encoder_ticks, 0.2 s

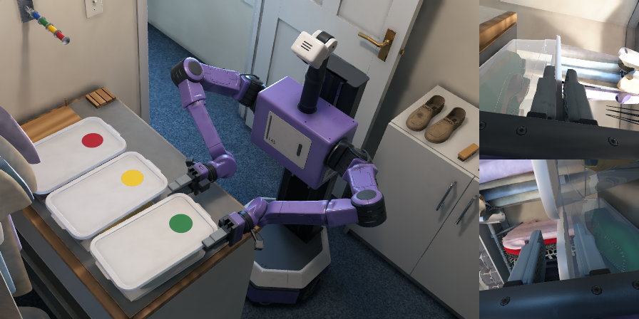R joints 124 23 52 120 -131 -105 67, 588 -78 927, 100 -8 0, 0 0 -100, 36. L joints 122 40 49 117 -160 -75 51, 643 140 927, 100 -8 0, 0 0 100, 13. Torso joints 552. Base. Camera 1289 720 2204, -54 -43 -72, -70 70 11
3455,2308,2638,3418,560,855,2810,36,3430,2507,2603,3381,232,1192,2632,13,552,0,0,2048

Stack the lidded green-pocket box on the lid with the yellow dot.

3450,2296,2622,3351,518,936,2774,36,3431,2506,2605,3381,240,1186,2632,0,552,0,0,2048
